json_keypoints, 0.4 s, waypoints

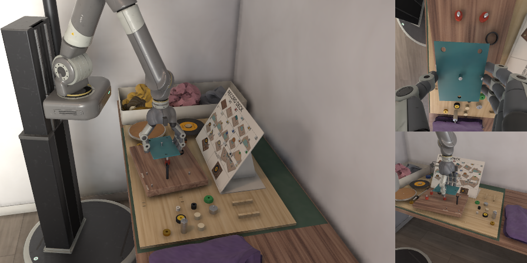R 428 -129 163, 2 0 -100, 93 38 2, 100, tips 0 -64 176, 30 59 178, 0 59 178, -30 59 178. Base. Camera 602 -1379 959, -3 87 -50, 100 5 3
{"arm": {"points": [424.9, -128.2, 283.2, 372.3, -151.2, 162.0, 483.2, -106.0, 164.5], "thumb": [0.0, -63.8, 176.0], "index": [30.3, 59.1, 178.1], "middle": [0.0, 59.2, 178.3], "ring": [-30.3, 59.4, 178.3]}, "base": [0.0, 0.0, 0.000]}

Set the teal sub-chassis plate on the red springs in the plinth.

{"arm": {"points": [417.0, -53.6, 246.4, 370.7, -72.9, 125.4, 467.2, -31.9, 127.4], "thumb": [0.0, -36.0, 174.1], "index": [30.3, 44.3, 177.9], "middle": [0.0, 44.5, 178.1], "ring": [-30.3, 44.5, 178.1]}, "base": [-0.1, 0.0, 0.000]}
